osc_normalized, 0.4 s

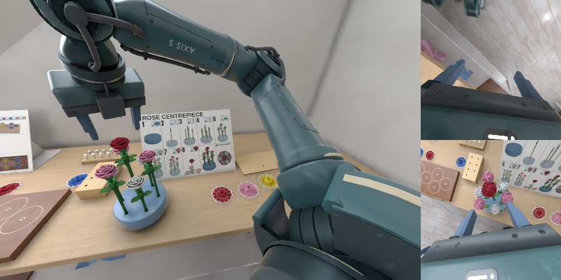R 434 -99 350, 50 -2 -87, -6 -100 -1, 68. L 338 331 189, 0 0 -100, 0 100 0, 110. Base. Head -43 30. Camera 96 -61 476, 64 -59 -50, -68 -73 0

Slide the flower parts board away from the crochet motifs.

[-0.042, 0.007, 0.005, 0.000, 0.000, 0.000, -0.24, 0.000, 0.000, 0.000, 0.000, 0.000, 0.000, -1.00, 0.000, 0.000, 0.000, 0.000, 0.000]
